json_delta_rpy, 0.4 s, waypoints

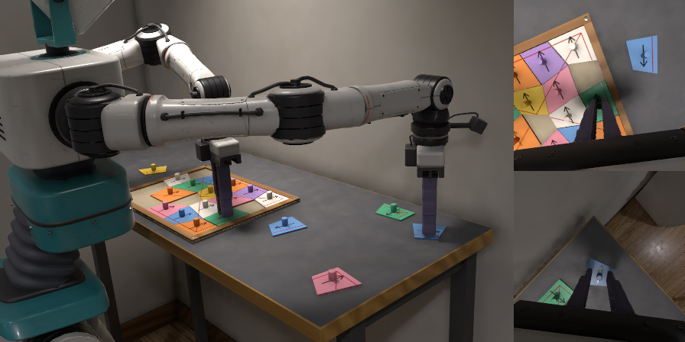R 596 -431 20, 0 0 -100, -74 -67 0, 32. L 335 -96 26, 0 0 -100, -14 -99 0, 12. Base. Camera -228 -1142 515, 50 80 -33, 83 -55 -8

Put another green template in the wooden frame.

{"right": {"position": {"x": -0.1, "y": 0.0, "z": -1.4}, "grip": 0.00}, "left": {"position": {"x": -0.8, "y": 0.4, "z": -1.7}, "grip": 0.25}, "base": {"forward": -0.2, "left": 0.0, "turn_left": 0.0}}
